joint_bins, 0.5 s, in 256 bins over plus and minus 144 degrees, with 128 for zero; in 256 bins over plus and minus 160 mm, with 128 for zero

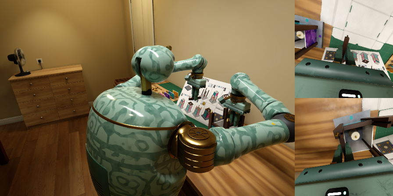R joints 100 27 -76 91 137 -130 -58, 528 -121 173, -2 0 -100, 20 98 0, 11. L joints 111 26 -85 77 149 -132 -89, 555 147 220, -9 1 -100, 20 98 -1, 11. Torso joints 258. Base. Camera -266 -509 660, 54 75 -39, 79 -60 -6

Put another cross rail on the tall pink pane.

125 128 128 129 124 130 127 0 128 128 128 128 128 128 128 0 128 128 128 128
